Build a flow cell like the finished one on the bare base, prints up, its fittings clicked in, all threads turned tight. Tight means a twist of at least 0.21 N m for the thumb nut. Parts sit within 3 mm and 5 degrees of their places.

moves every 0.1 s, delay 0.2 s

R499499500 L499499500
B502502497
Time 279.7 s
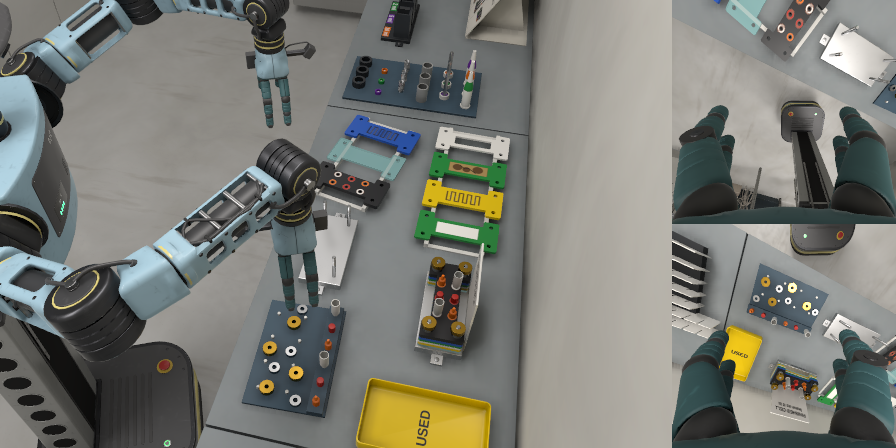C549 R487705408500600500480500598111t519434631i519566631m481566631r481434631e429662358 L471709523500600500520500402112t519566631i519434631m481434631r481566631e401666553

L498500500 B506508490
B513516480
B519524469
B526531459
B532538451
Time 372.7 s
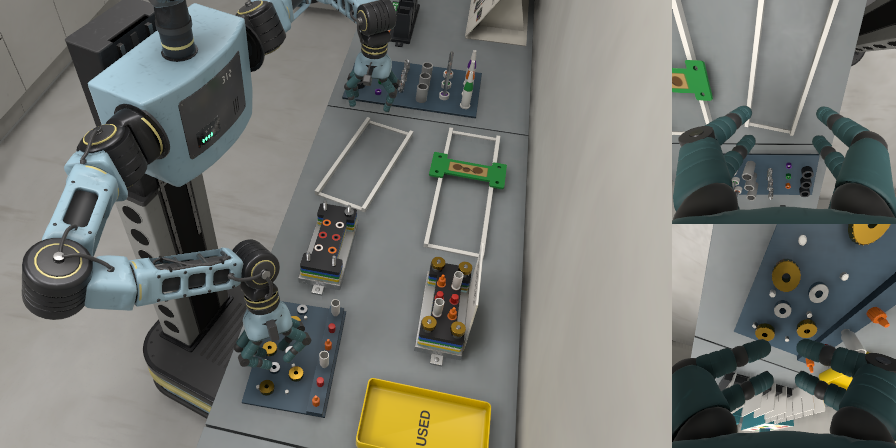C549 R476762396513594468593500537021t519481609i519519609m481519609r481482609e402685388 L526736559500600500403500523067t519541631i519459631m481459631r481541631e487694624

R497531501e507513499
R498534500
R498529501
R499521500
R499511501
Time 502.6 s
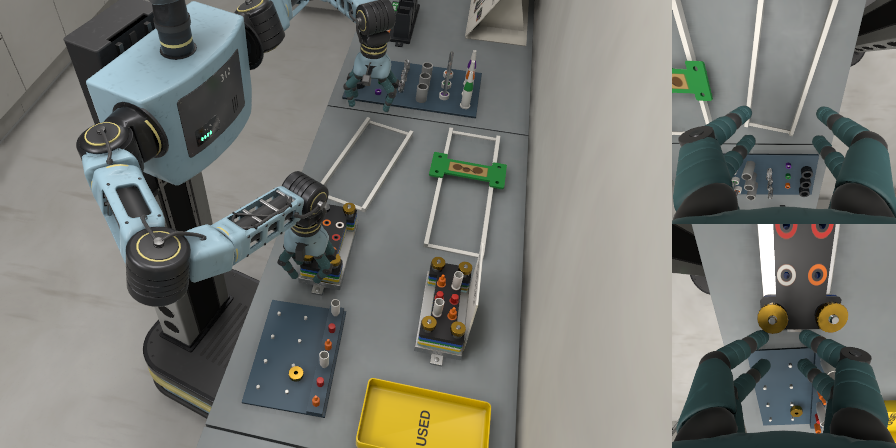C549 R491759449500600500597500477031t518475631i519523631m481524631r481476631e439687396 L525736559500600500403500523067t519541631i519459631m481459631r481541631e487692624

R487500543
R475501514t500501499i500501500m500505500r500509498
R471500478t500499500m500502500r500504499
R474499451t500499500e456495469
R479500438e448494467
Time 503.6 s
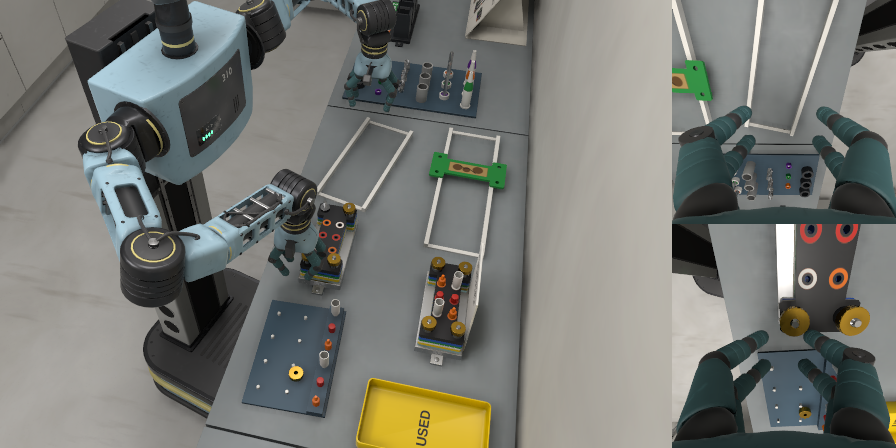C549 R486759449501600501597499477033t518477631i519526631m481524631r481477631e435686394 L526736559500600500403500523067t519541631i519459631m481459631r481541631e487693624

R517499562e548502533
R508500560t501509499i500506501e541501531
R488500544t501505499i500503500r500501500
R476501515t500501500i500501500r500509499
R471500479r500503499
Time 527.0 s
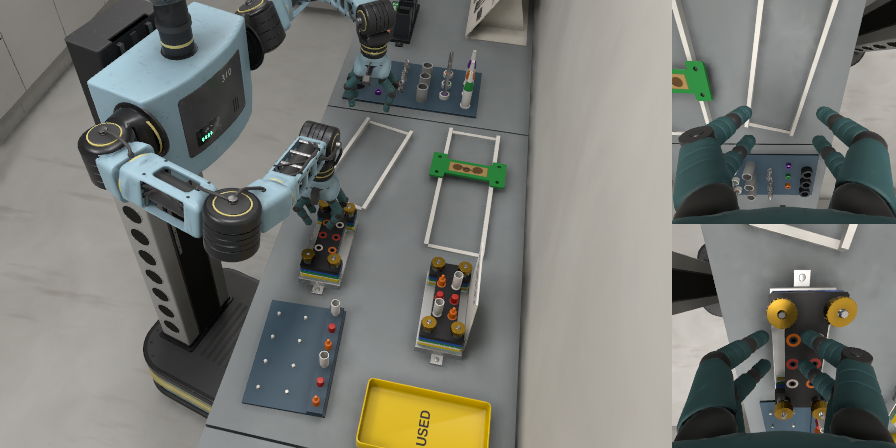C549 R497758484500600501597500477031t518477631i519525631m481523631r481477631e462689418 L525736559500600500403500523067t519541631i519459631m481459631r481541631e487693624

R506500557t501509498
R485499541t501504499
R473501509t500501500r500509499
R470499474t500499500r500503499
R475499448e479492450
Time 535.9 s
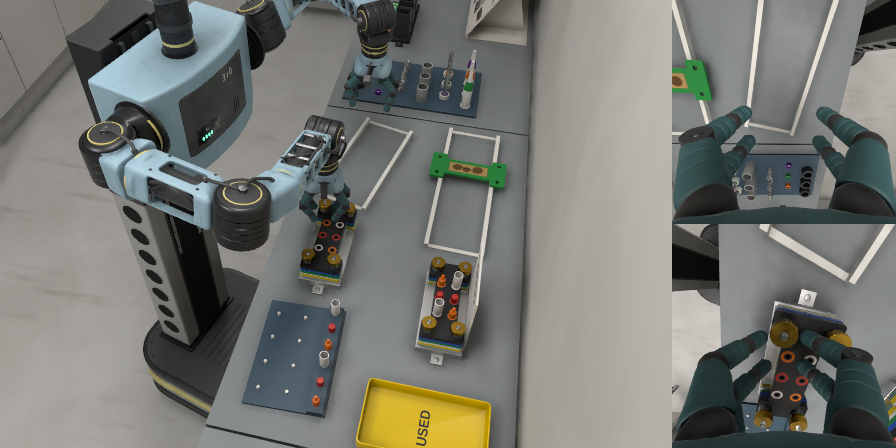C549 R498759489500600499600500499031t518476631i519524631m481523631r481477631e465688422 L526737559500600500403500523067t519541631i519459631m481459631r481541631e487693624

R496498506501520500500
R495498507501528500500
R495499505500528500500
R496500502500521499500
R497500500
hold
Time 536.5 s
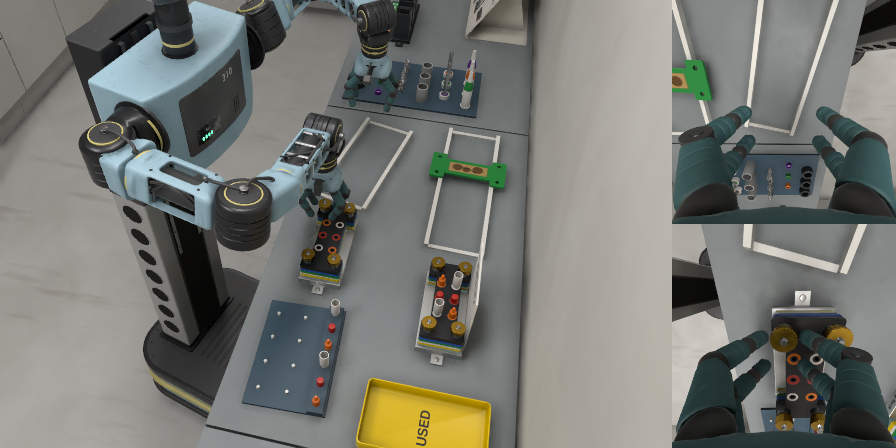C549 R497759491500600500597500474031t518476631i519524631m481523631r481477631e465689423 L526737559500600500403500523067t519541631i519459631m481459631r481541631e487693624

hold
hold
Rt500505500i500495500m500494500r500506500
Rt500512500i500489500m500488500r500512500
Rt500511500i500489500
Rt500499500i500499500m500494500r500506500
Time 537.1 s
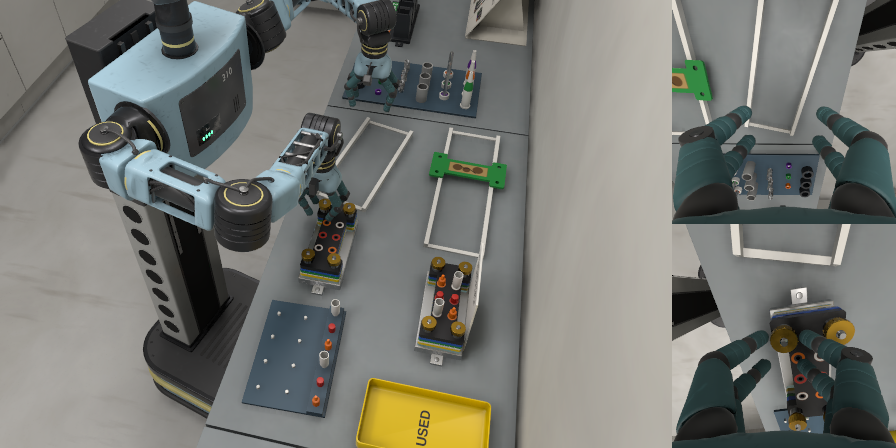C549 R497759491501600500593499464029t518478631i519523631m481522631r481478631e465689422 L526737559500600500403500523067t519541631i519459631m481459631r481541631e487693624

Rt500508497i500489496m500492497r500508497
Rt500521490i500470485m500475485r500525485
Rt500533481i500456470m500462470r500538470
Rt500535479i500453465m500465469r500535469
R499499500500501500500
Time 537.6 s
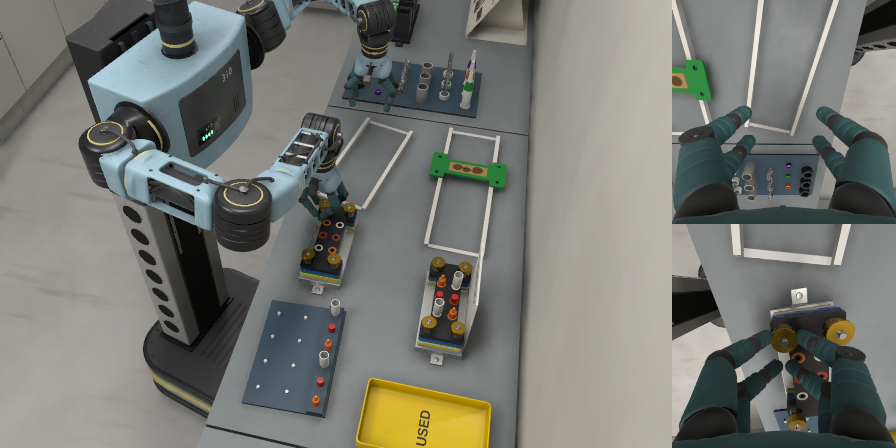C549 R497759491501600500593500464020t518482631i519518631m481506628r481494628e465689422 L526737559500600500403500523067t519541631i519459631m481459631r481541631e487693624

R498499500500508500500m500466471r500534471
R497499500500515500500
R496499501501521500500
R496499501501524500500e500499500
R496499501500525500500e501499502
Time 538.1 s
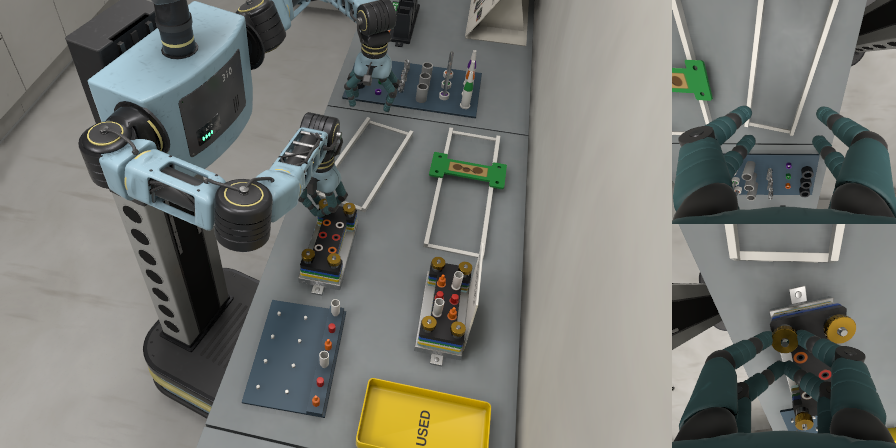C549 R496759491501600500590499456018t518483630i519518631m481505627r481495627e465690423 L526737559500600500403500523067t519541631i519459631m481459631r481541631e487693624

R496499501500524500500e501499502
R497499501500519500500e501501502
R497499500500514500500
R498499500500511500500
R497499499500509500500
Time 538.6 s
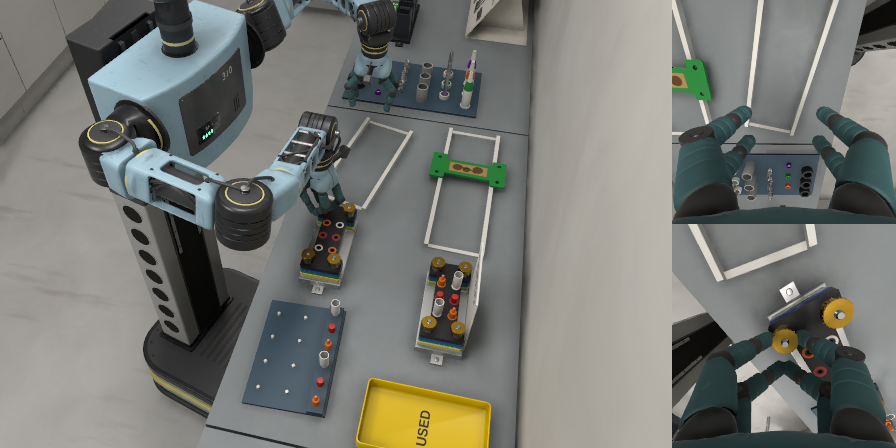C549 R495759492501600500572500430019t517483630i519518631m481505627r481495627e466689423 L526737559500600500403500523067t519541631i519459631m481459631r481541631e487692624

R497499498500497500500t500531482i499454464
hold
hold
hold
hold
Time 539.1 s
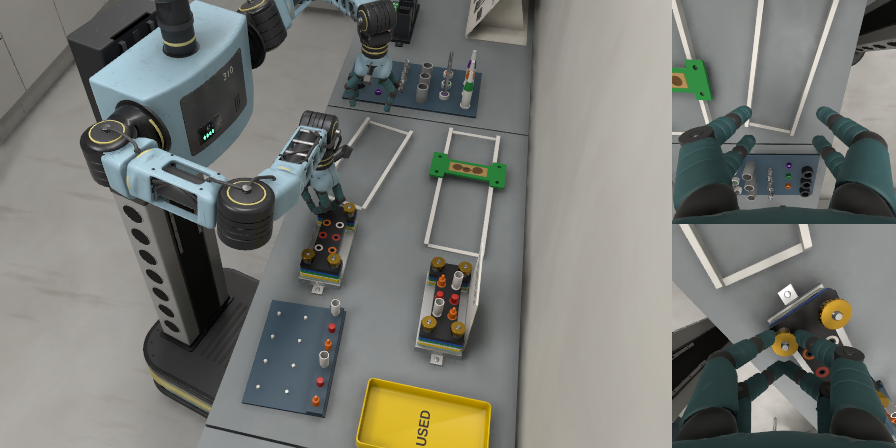C549 R496759493501600500570499428015t519485630i519517631m481505627r481495627e466690423 L526737559500600500403500523067t519541631i519459631m481459631r481541631e487693624

hold
R498499499500500500500
hold
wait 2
Rt499521490i500466480m500476483r500524483
Rt500505498i500491497m500494497r500506497
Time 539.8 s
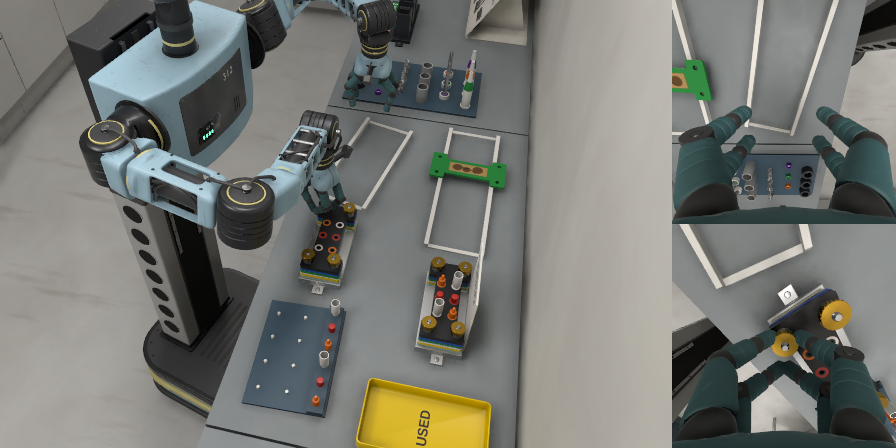C549 R496759493501600500569499428015t519486630i519517631m481505627r481495627e466690424 L526737559500600500403500523067t519541631i519459631m481459631r481541631e487693624

Rt500498500i500502500m500502500r500498500
Rt500497500i500503500m500505500r500495500
Rt500494500i500506500m500510501r500490501
Rt499492501i500506500m500513502r500487502
Ri500504500m500512503r500488503
R499500500t499498501i500500499m500509502r500491502
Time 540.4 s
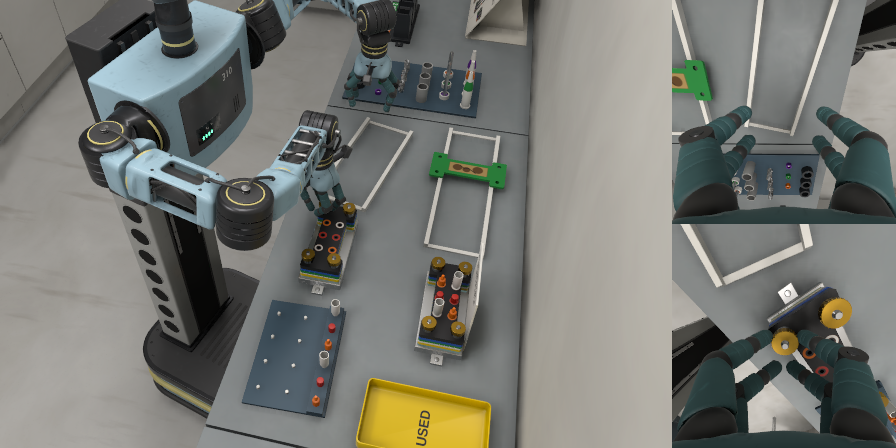C549 R496759493501600500570499428026t519480630i519523631m481512628r481488628e466690423 L526736559500600500403500523067t519541631i519459631m481459631r481541631e487693624

Ri500499500
Rt500501500
hold
hold
R498499495500488500500
R498499492501476500500
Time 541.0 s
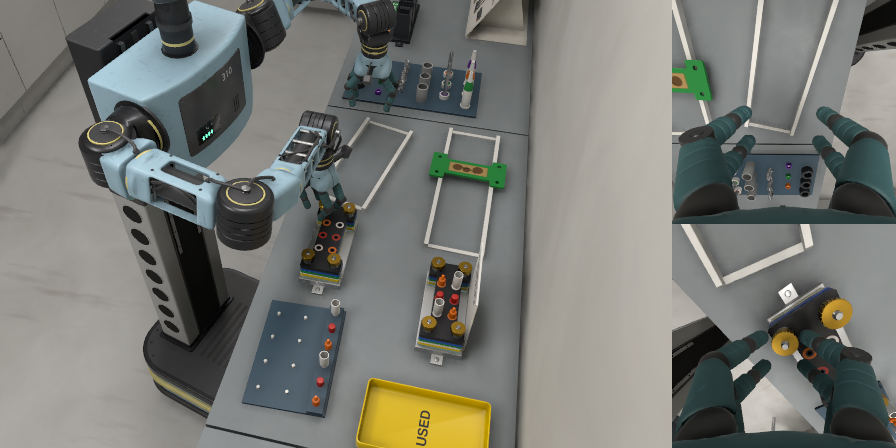C549 R496759493501600500570499429031t518476631i519524631m481523630r481477630e466690424 L526737559500600500403500523067t519541631i519459631m481459631r481541631e487693624

R499499491501467500500
R501500493500466500500
R501500496500476500500
R501500499500487500500
R499499500500496500500
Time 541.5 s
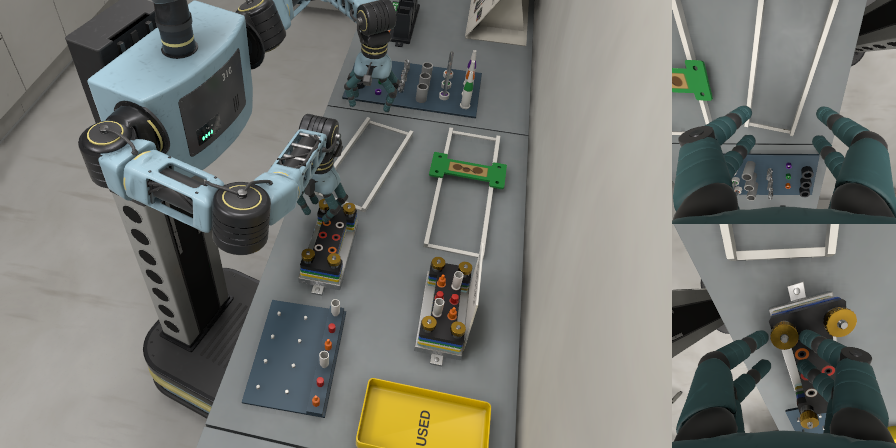C549 R496759490500600500591500458031t518476631i519524631m481523630r481477630e465690421 L526736559500600500403500523067t519541631i519459631m481459631r481541631e487693624

R499499500
hold
hold
Rt500512500i500488500m500489501r500511501
hold
Rt500508500i500492500m500492500r500508500
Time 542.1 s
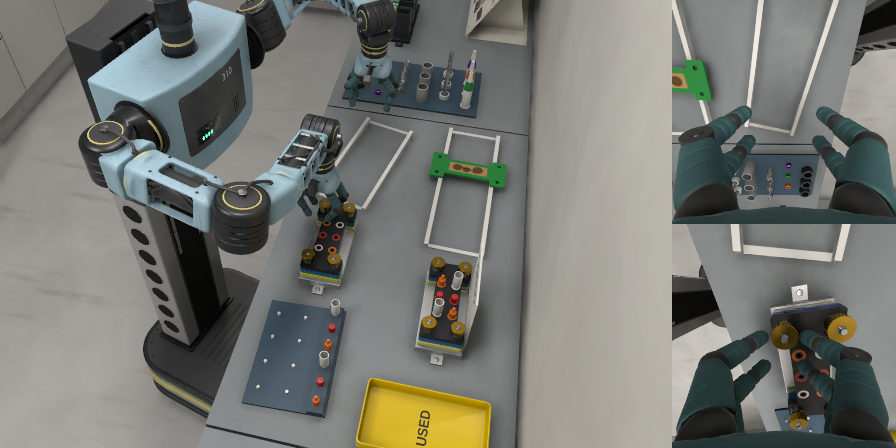C549 R496759490500600500593500464030t518477631i519524631m481523631r481477631e465690421 L526737559500600500403500523067t519541631i519459631m481459631r481541631e487693624

Rt500511494i500481491m500485492r500514492
Rt500523487i500463477m500471480r500529480
Rt500531479i500453463m500463469r500537469
R498499500500504500500t500531481i500455466m500471476r500530476
R496499501500511500500t500534480i500453464m500469475r500531475
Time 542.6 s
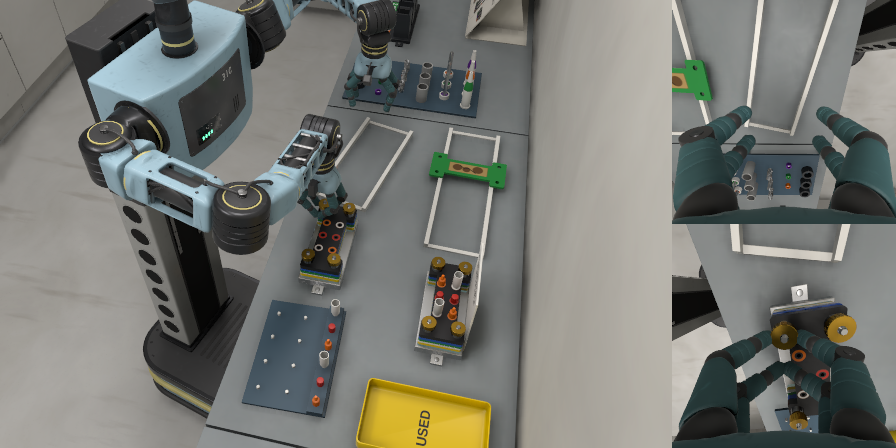C549 R496759490500600500593500464019t518482630i519518631m481505626r481495626e465690421 L526737559500600500403500523067t519541631i519459631m481459631r481541631e487693624

R495499501500518500500t500533481e501499502
R495499502500522500500e501499502
R495499502500524500500e501497501
R495499502501524500500e500501500
R495499502501521500500e500501500
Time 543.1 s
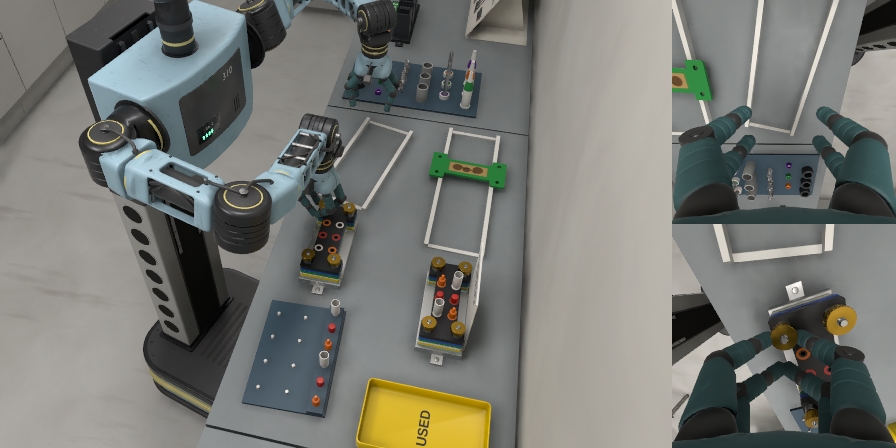C549 R495759491500600500584500446018t517483630i519518631m481504626r481495626e465690422 L526737559500600500403500523067t519541631i519459631m481459631r481541631e487692624

R496499502500517500500
R496499501500512500500
R497499501500510500500
R497499501500509500500
R498499500500499500500
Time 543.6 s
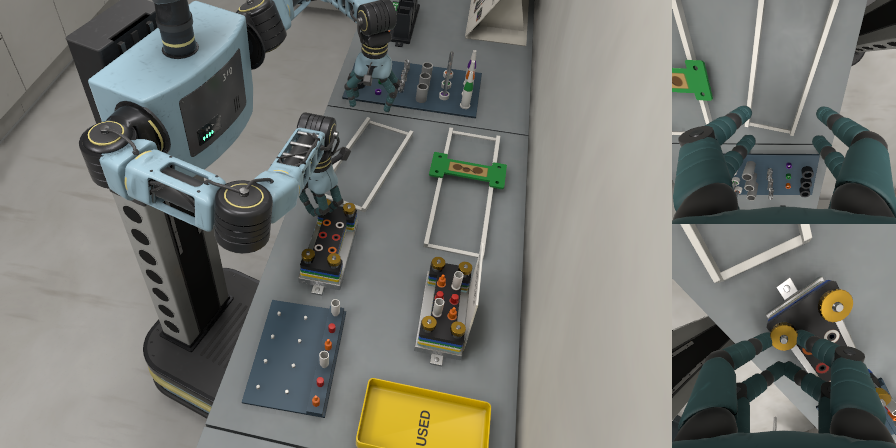C549 R495759492501600500568500427018t517483630i519518631m481504626r481495626e465690422 L526737559500600500403500523067t519541631i519459631m481459631r481541631e487693624

hold
R499499499
hold
hold
hold
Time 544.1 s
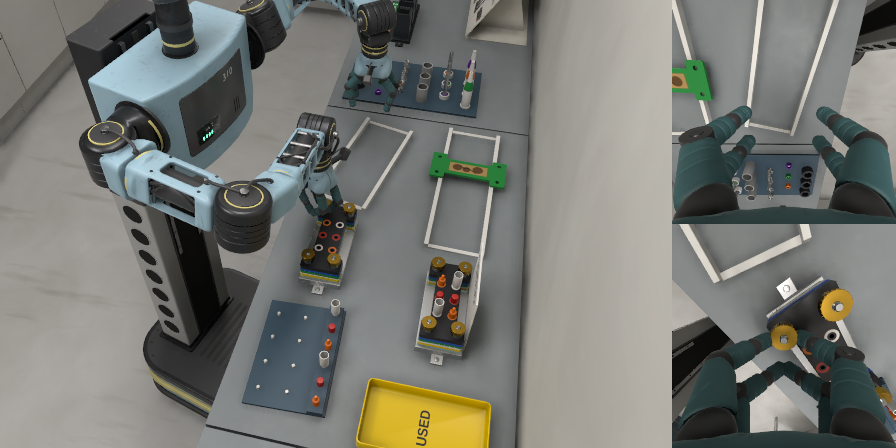C549 R495759491501600500569499427018t517483630i519518631m481504626r481495626e465690422 L526737559500600500403500523067t519541631i519459631m481459631r481541631e487693624

R498499500500505500500i499453463
R497499501500509500500i499453463
Ri499453463
R498499501500506500500i498453463
R498499500t503532482i498453463
Ri498453463
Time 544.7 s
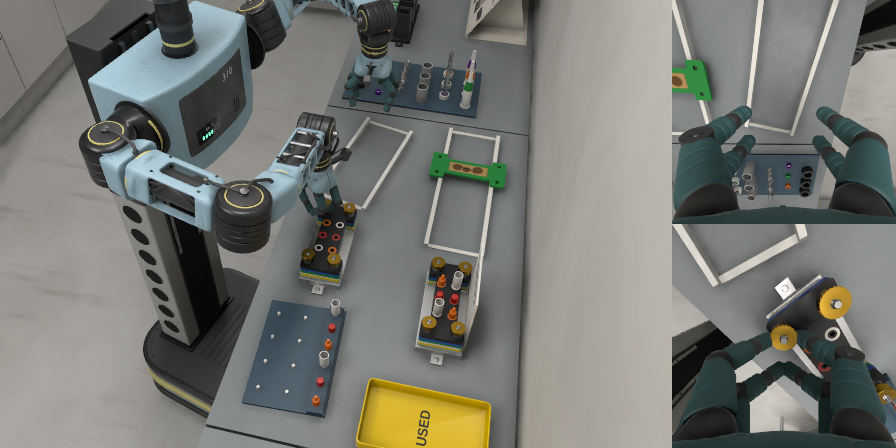C549 R494759492501600500564499423018t517483630i519518631m481504626r481495626e465690422 L526737559500600500403500523067t519541631i519459631m481459631r481541631e487693624

Ri498453463
Rt501531483i498454466m500470477r500530477
R498500500t501516494i499474488m500484491r500516491
Rt500499500i500501500m500501500r500499500
R498501500t500498500i500502500m500502500r500498500
Rt500496500i500503500m500504500r500496500
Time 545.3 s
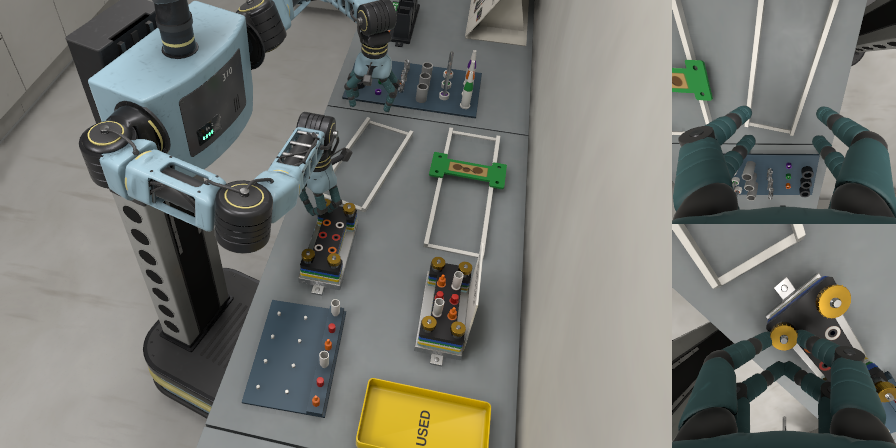C549 R494759492500600499563499423019t517483630i519518631m481505626r481495626e465690422 L526737559500600500403500523067t519541631i519459631m481459631r481541631e487693624

Rt500496500i500502500
hold
R499492498t500501500
R498480495500501500500t501500500m500508502r500492502
R498472485500502500500t501499501m500511504r500490504
